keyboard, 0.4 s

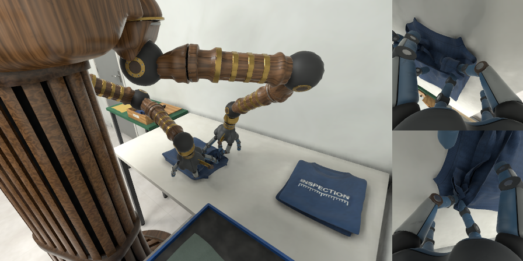R 94 635 931, -21 96 19, -28 -24 93, 0, tips 0 -11 177, 116 0 177, 1 6 179, -115 0 177. L -59 637 796, 8 86 50, 21 47 -86, 0, tips 0 14 177, 116 0 177, -1 -6 179, -116 0 177. Base. Camera 694, -4 47 88, 100 8 0

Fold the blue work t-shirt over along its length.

R> d3 f10 s2 i3 q1 j2 L> d3 f9 s2 i5 j1 x1
